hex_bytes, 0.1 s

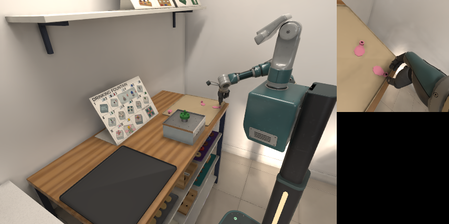R 359 628 1276, 0 100 0, 30 0 95, 26, tips 15 26 124, 24 67 125, 6 67 125, -10 40 66, -21 39 59. Base. Camera 1565, -2 48 88, 100 3 0

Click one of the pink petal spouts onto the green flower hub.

807803855800800800BB1800800800800800800800800800800800800800800800800800800
